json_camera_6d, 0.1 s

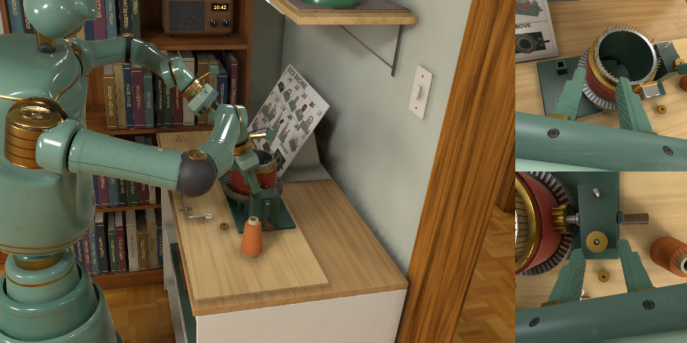R -15 34 1462, 24 76 61, 42 49 -77, 37. L -87 -142 1596, 71 67 22, -17 46 -87, 35. Base. Camera 882, 6 -88 -48
{"right": {"position": [-0.015, 0.034, 1.462], "rotation": [0.878, -0.434, 0.200, 0.415, 0.485, -0.770], "gripper": 0.037}, "left": {"position": [-0.087, -0.142, 1.596], "rotation": [0.681, -0.580, -0.447, -0.174, 0.465, -0.868], "gripper": 0.035}, "base": [0.000, 0.000, 0.000]}

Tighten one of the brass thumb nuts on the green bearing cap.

{"right": {"position": [-0.022, 0.035, 1.459], "rotation": [0.951, -0.203, 0.235, 0.306, 0.481, -0.822], "gripper": 0.003}, "left": {"position": [-0.087, -0.142, 1.596], "rotation": [0.681, -0.580, -0.447, -0.174, 0.464, -0.868], "gripper": 0.035}, "base": [0.000, 0.000, 0.000]}
